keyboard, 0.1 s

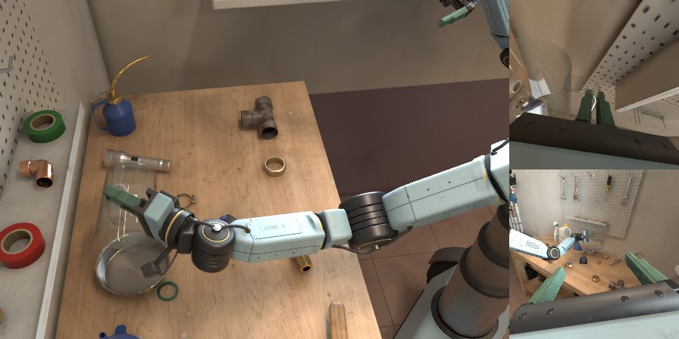R 370 554 1013, -82 7 -57, -56 -35 75, 110. L -262 687 579, -88 -12 46, 1 -97 -23, 9. Camera 913, -1 73 68, 100 1 0

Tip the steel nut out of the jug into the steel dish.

L> f1 s9 i3 x9
